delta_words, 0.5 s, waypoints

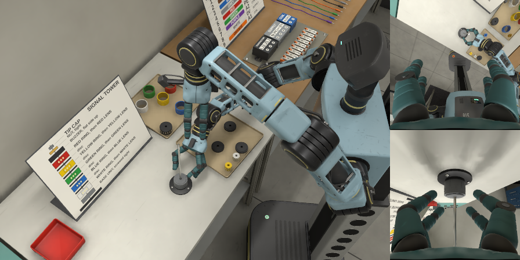R -36 1267 739, -39 64 -66, 87 0 -50, 64, tips 18 -40 131, 19 40 130, -19 30 130, -19 -30 130. L 7 816 642, 0 100 0, 9 0 100, 112, tips 19 66 131, 19 -66 131, -19 -66 131, -19 66 131. Base. Camera 1331, 0 81 59, 100 0 0

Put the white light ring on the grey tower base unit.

R right 109 up 16 away 64 tipaway 5 ccw 29 tipright 2 close 5t500502500i500497501m500507500r500493500 L away 1 B500500500
